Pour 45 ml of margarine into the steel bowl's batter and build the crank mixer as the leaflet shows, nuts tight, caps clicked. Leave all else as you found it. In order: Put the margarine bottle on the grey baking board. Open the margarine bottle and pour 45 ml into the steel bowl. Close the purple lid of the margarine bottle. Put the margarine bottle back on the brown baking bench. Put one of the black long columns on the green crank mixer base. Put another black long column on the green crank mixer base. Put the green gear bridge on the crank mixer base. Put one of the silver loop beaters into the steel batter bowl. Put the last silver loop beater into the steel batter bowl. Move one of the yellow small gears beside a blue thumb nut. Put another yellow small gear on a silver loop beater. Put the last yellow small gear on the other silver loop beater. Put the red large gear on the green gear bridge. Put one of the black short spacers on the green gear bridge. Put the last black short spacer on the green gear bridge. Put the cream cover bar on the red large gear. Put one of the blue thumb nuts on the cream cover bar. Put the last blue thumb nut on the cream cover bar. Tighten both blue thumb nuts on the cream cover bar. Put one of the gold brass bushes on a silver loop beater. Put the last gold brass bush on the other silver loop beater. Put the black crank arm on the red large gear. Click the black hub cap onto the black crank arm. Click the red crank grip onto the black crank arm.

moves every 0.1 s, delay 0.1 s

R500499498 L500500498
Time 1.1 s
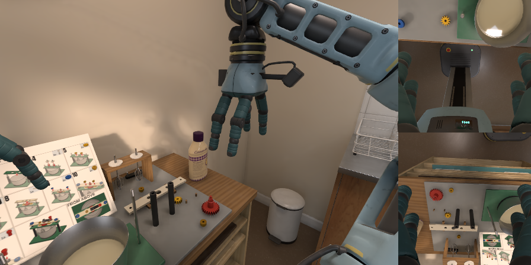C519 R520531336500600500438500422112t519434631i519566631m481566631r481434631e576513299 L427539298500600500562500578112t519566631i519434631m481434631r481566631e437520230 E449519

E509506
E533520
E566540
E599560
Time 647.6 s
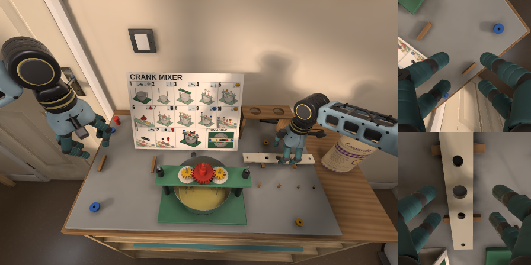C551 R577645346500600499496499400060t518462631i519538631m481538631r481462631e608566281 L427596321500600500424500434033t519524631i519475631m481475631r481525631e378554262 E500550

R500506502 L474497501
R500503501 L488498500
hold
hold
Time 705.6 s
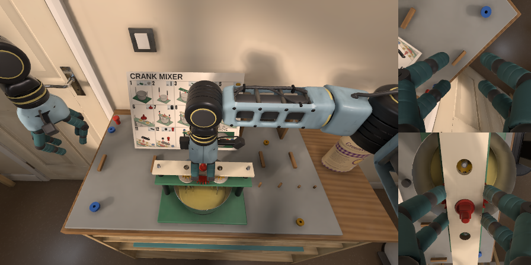C551 R502613313500600499497499400034t518475630i519525630m481525630r481475631e578555301 L418595322500600500423500436033t519524631i519475631m481475631r481525631e377554259 E500550

hold
hold
hold
hold
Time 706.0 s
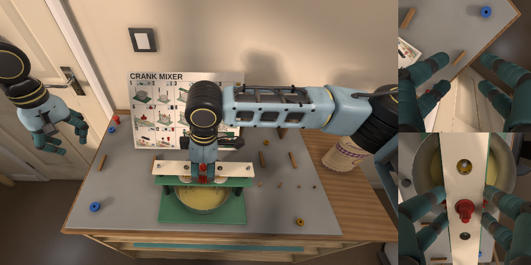C551 R502613313500600499497499400034t518475630i519525630m481525630r481475631e578555301 L418595322500600500423500436033t519524631i519475631m481475631r481525631e377554259 E500550

hold
hold
hold
hold
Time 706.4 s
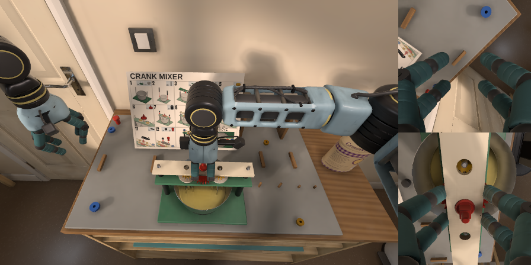C551 R502613313500600499497499400034t518475630i519525630m481525630r481475631e578555301 L418595322500600500423500436033t519524631i519475631m481475631r481525631e377554259 E500550

hold
hold
R502500499
R502499499
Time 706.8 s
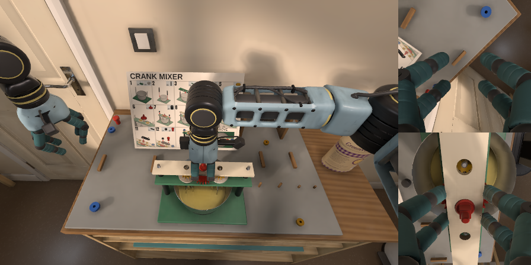C551 R502613313500600499497499400034t518475630i519525630m481525630r481475631e578555301 L418595322500600500423500436033t519524631i519475631m481475631r481525631e377554259 E500550

hold
hold
hold
hold
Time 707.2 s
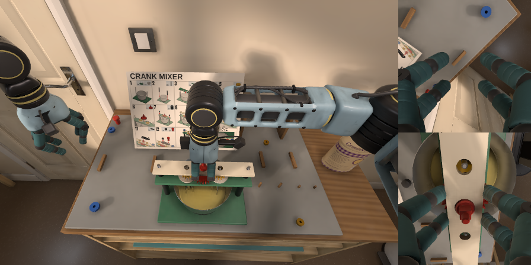C551 R503613313500600499497499400034t518475630i519525630m481525630r481475631e578555301 L418595322500600500423500436033t519524631i519475631m481475631r481525631e377554259 E500550

hold
R502501498
R502503498
R501504499
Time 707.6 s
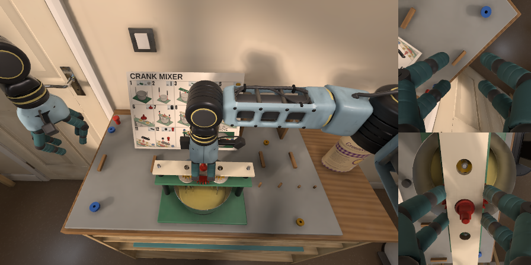C551 R503613313500600499497499400034t518475630i519525630m481525630r481475631e578555301 L418595322500600500423500436033t519524631i519475631m481475631r481525631e377554259 E500550

R501504499
R501504499
R501503499
R501502499
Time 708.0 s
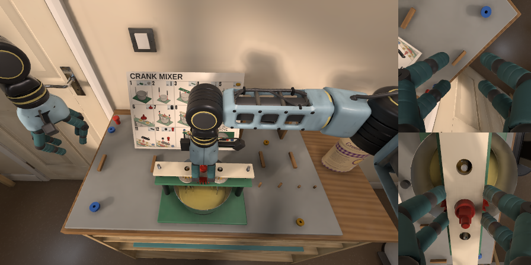C551 R503615313500600499497499400034t518475630i519525630m481525630r481475631e578556301 L418595322500600500423500436033t519524631i519475631m481475631r481525631e377554259 E500550

hold
hold
hold
hold
